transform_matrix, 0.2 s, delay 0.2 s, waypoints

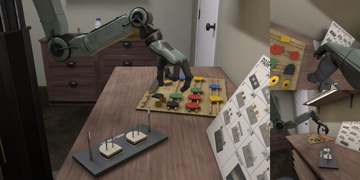R 611 -17 131, -1 -1 -100, 95 -32 0, 72, tips 19 10 149, 31 102 150, 8 102 150, -13 48 80. Base. Camera 737 -924 452, -27 90 -35, 96 28 -2
matrix: 0.315 0.949 -0.007 0.611 0.949 -0.315 -0.008 -0.017 -0.010 -0.004 -1.000 0.131; gripper: 0.072; thumb: 0.019 0.010 0.149; index: 0.031 0.102 0.150; middle: 0.008 0.102 0.150; ring: -0.013 0.048 0.080
base: 0.000 0.000 0.000

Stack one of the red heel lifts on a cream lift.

matrix: 0.397 0.918 -0.002 0.634 0.918 -0.397 0.000 0.031 -0.001 -0.002 -1.000 0.128; gripper: 0.073; ring: -0.013 0.048 0.079
base: 0.000 0.000 0.001
